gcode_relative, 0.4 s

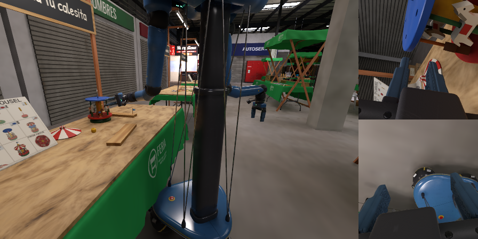R 42 -562 816, 0 0 -100, -98 18 0, 94. L 525 495 933, 25 95 -18, 5 -19 -98, 28. Base. Camera -838 506 1168, 87 -39 -28, -41 -91 1

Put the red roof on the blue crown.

T2 G91 G1 X-55.8 Y78.3 Z-18.1 A-22.1 B-5.7 C17.1 S56.5
